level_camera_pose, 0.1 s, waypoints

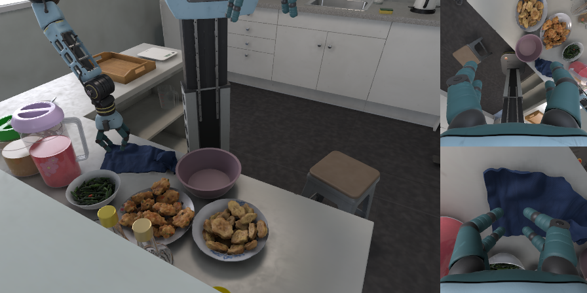R -373 613 836, 1 100 0, 99 -1 13, 30, tips 19 -23 131, 19 23 131, -19 23 131, -19 -23 131. L 87 143 673, 0 100 0, -96 0 -27, 112, tips 19 66 131, 19 -66 131, -19 -66 131, -19 66 131. Camera 678, 0 60 80, 100 1 0
R407653459501600500599499513030t500500500i500500500m500500500r500500500 L522536418500600500404500473112t500500500i500500500m500500500r500500500

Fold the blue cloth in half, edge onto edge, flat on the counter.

R403655459501600500600499507030m500499499
